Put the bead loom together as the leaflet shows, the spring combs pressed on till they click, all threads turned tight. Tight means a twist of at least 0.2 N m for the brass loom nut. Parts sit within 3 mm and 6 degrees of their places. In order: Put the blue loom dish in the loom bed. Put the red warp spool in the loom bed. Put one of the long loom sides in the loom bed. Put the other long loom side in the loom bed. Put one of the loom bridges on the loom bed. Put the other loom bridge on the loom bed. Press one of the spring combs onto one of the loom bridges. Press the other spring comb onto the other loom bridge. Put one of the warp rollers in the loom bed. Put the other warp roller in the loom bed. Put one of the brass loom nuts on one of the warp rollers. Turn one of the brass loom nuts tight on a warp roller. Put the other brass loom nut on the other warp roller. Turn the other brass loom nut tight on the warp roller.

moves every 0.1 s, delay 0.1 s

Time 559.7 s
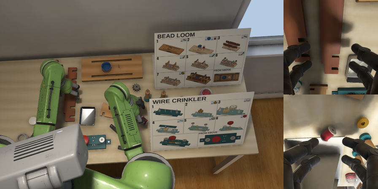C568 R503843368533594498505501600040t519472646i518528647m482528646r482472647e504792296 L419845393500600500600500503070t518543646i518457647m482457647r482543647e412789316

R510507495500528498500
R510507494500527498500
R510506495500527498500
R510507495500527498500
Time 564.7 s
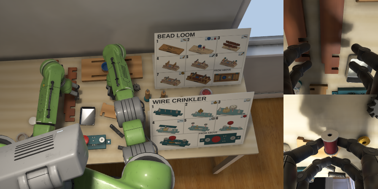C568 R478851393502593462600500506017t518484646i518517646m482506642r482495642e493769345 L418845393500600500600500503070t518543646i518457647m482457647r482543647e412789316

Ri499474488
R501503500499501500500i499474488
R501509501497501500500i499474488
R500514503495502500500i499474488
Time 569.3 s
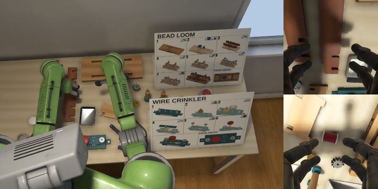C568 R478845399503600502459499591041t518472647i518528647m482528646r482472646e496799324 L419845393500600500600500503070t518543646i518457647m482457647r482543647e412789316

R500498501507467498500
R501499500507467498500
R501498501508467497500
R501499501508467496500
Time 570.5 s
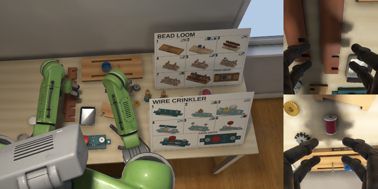C568 R478844401499595531400500497041t518472647i518528647m482528646r482472646e500807311 L419845393500600500600500503070t518543646i518457647m482457647r482543647e412789316

R499502497506500500500
R499504495513500500500
R500508491519500500500
R501508490523500501500
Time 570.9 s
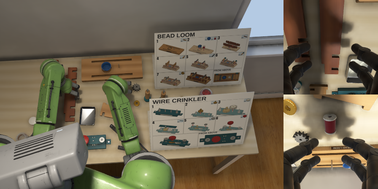C568 R478846401499589545400501497041t518472647i518528647m482528646r482472646e502811302 L418846393500600500600500503070t518543646i518457647m482457647r482543647e412789316

R501509489525500501500
R501509491525500501500
R501512492523500501500
R500515493520500501500
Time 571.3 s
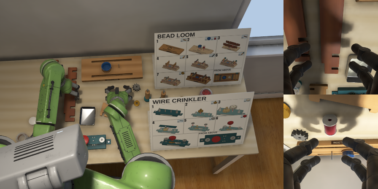C568 R478850398498570571400501497041t518472647i518528647m482528646r482472646e508815282 L419845393500600500600500503070t518543646i518457647m482457647r482543647e412789316

R500518495513500501500
R500519497
R500515498
R499509499t500503500i500497500m500498500r500502500
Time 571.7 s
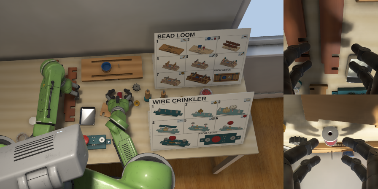C568 R478856397498562579400500497041t518472647i518528647m482528646r482472646e510816277 L419845393500600500600500503070t518543646i518457647m482457647r482543647e412789316

R500504499t500508500i500491500m500492500r500508500
Rt500512500i500488500m500488500r500511500
Rt500507500i500493500m500489500r500511500
Rt500505498i500492497m500493498r500507498
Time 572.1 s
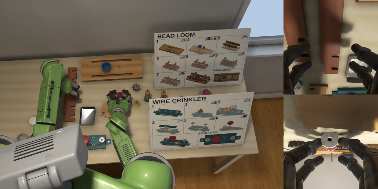C568 R478857397498562579400500497021t518482647i518519647m482518647r482482646e510816277 L419845393500600500600500503070t518543646i518457647m482457647r482543647e412789316

R500500499t500511495i500484493m500486494r500514494
Rt500517493i500475489m500479490r500520490
Rt500518492i500476489m500482491r500518491
Rt500518493i500475489m500488494r500512495
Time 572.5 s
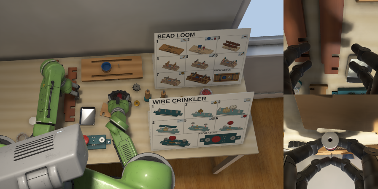C568 R478858397498562579400500497017t518484646i518517646m482505641r482494641e510816277 L419845393500600500600500503070t518543646i518457647m482457647r482543647e412789316

hold
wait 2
R500488499
R500476500500501501500
R500470503500506506500
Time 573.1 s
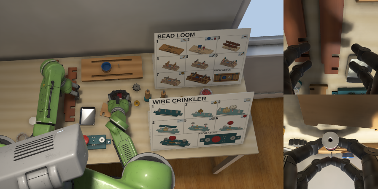C568 R478853397498562579400500497017t518484646i518517646m482505641r482494642e510815277 L419845393500600500600500503070t518543646i518457647m482457647r482543647e412789316

R500472506500512512500
R499481509499518517500
R498489511499522520500
R499495511499523522500
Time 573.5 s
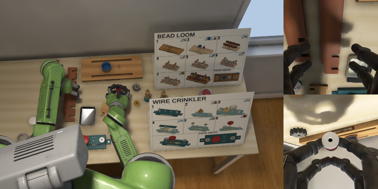C568 R478845400502562578405478520017t518484646i518517646m482505641r482494642e508815282 L419845393500600500600500503070t518543646i518457647m482457647r482543647e412789316

R499495511499523522500
R500495511499523522500
R499495512499523523500
R499496511498523523500
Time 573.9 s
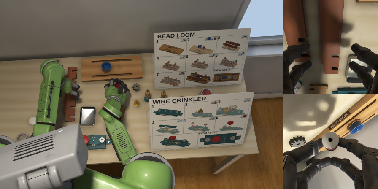C568 R478844406507565576428451549017t518484646i518517646m482505641r482494642e505815289 L419845393500600500600500503070t518543646i518457647m482457647r482543647e412789316

R500495511498523523500
R500494512499524522500
R500495512499524522500
R499495511499523522500
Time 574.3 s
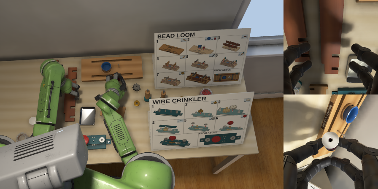C568 R477842411511569571466435568017t518484646i518517646m482505641r482494642e501813296 L419845393500600500600500503070t518543646i518457647m482457647r482543647e412789316

R499495511499523523500
R499495511499523523500
R500495511498523523500
R500495511498523522500
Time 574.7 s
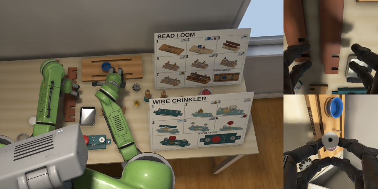C568 R477841415510574567512433573017t518484646i518517646m482505641r482494642e499811304 L419845393500600500600500503070t518543646i518457647m482457647r482543647e412789316

R500494511499523522500e496496519
R500495511499523523500e497497517
R501495511499524523500
R500494512499524523500
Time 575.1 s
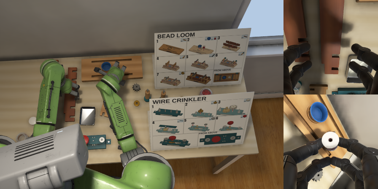C568 R477839420507578562555445562017t518484646i518517646m482505641r482494642e498809311 L419845393500600500600500503070t518543646i518457647m482457647r482543647e412789316

R500496511499523522500
R500495511499523522500
R500495511499523522500
R500495511499523523500
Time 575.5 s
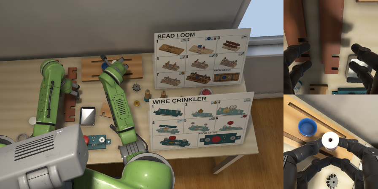C568 R476838425502580560587469539017t518484646i518517646m482505641r482494642e497806316 L419845393500600500600500503070t518543646i518457647m482457647r482543647e412789316

R501496511499522522500
R501502510499521521500
R500510508499519518500
R500518504500512512500
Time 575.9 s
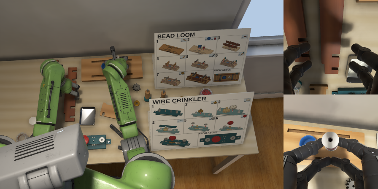C568 R476839430496581558599497511017t518484646i518517646m482505641r482494642e498804320 L419845393500600500600500503070t518543646i518457647m482457647r482543647e412789316

R500520501500505505500t501518492
R501514499
hold
hold
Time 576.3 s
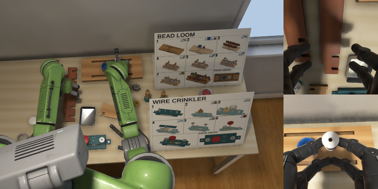C568 R476845431495581558600501506017t519484646i518517646m482505641r482494642e498805320 L419845393500600500600500503070t518543646i518457647m482457647r482543647e412789316

hold
hold
R501501499501500500500
R501504499
R501506498501500499500
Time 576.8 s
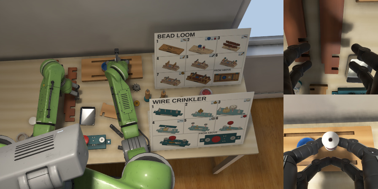C568 R477845431495581559600501506017t519484646i518517646m482505641r482494642e499805319 L419845393500600500600500503070t518543646i518457647m482457647r482543647e412789316

R501505499
R500505499501500500500
R501505499
R501505498
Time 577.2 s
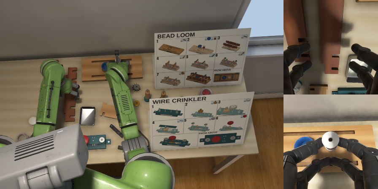C568 R477848431496580560600501506017t519484646i518517646m482505641r482494642e499806319 L419845393500600500600500503070t518543646i518457647m482457647r482543647e412789316

R501505498
R500505499
R500505499
R500504499t499518492i501475490
